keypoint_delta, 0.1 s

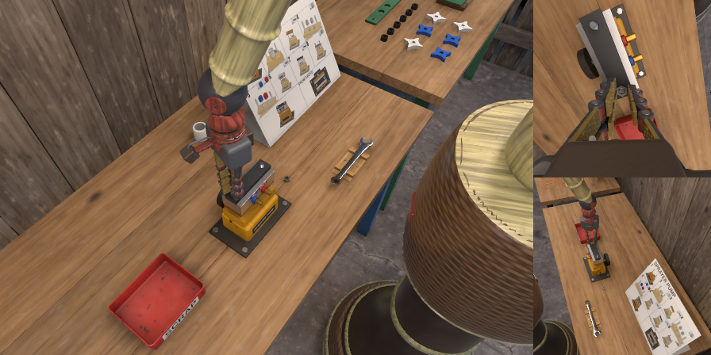R -75 708 506, -1 100 0, 56 0 -83, 17. Camera 902, 0 80 60, 100 0 0

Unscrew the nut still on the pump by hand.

R500500499504500494498500507
